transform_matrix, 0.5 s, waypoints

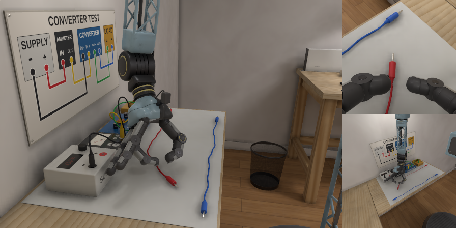R 510 335 48, -42 50 -76, 68 73 10, 20, tips 0 -23 158, 30 122 159, 0 20 160, -30 125 157. Camera 333 932 408, 24 -91 -35, -97 -26 0
matrix: -0.603 0.679 -0.419 0.510 0.472 0.727 0.499 0.335 0.643 0.103 -0.759 0.048; gripper: 0.020; thumb: 0.000 -0.023 0.158; index: 0.030 0.122 0.159; middle: 0.000 0.020 0.160; ring: -0.030 0.125 0.157

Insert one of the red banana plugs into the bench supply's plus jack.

matrix: -0.627 0.675 -0.389 0.513 0.477 0.728 0.493 0.334 0.616 0.123 -0.778 0.036; index: 0.030 0.126 0.156; ring: -0.030 0.124 0.156
